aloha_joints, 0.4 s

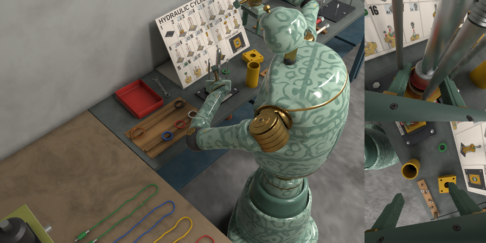R joints 96 92 -58 128 -131 149 103, 305 -410 298, 1 1 -100, 83 -56 0, 80. L joints 63 -1 -90 93 34 -45 -130, 403 -249 79, 30 -81 -49, -94 -35 0, 48. Torso joints 309. Base. Camera -11 1058 1271, 29 -62 -73, -92 -39 -4
[1.102, -0.009, -1.565, 1.615, 0.588, -0.780, -2.264, 0.44, 1.682, 1.609, -1.013, 2.226, -2.287, 2.592, 1.793, 0.72, 0.309, 0.000, 0.000, 0.000]

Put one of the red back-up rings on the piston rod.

[1.105, -0.010, -1.565, 1.613, 0.592, -0.780, -2.264, 0.57, 1.682, 1.609, -1.013, 2.225, -2.287, 2.592, 1.793, 0.72, 0.309, 0.000, 0.000, 0.000]
